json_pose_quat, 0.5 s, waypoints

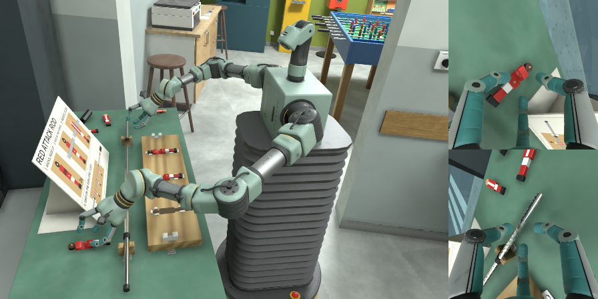R 654 -382 877, 70 6 -71, -71 -6 -70, 41, tips 0 -29 146, 25 14 147, -25 14 147. L 734 341 869, 67 9 -73, 73 9 68, 50, tips 0 33 147, 29 -17 147, -28 -17 147. Base. Camera 485 1179 1695, -15 -84 -53, -99 14 6
{"right": {"position": [0.654, -0.382, 0.877], "rotation": [0.279, -0.681, 0.626, -0.258], "gripper": 0.041, "thumb": [0.000, -0.029, 0.146], "index": [0.025, 0.014, 0.147], "middle": [-0.025, 0.014, 0.147]}, "left": {"position": [0.734, 0.341, 0.869], "rotation": [0.241, 0.617, 0.697, 0.275], "gripper": 0.050, "thumb": [0.000, 0.033, 0.147], "index": [0.029, -0.017, 0.147], "middle": [-0.028, -0.017, 0.147]}, "base": [0.000, 0.000, 0.000]}

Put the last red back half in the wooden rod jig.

{"right": {"position": [0.654, -0.382, 0.876], "rotation": [0.278, -0.681, 0.626, -0.259], "gripper": 0.042, "thumb": [0.000, -0.029, 0.147]}, "left": {"position": [0.746, 0.343, 0.850], "gripper": 0.049, "thumb": [0.000, 0.032, 0.147], "index": [0.028, -0.017, 0.147], "middle": [-0.029, -0.016, 0.147]}}
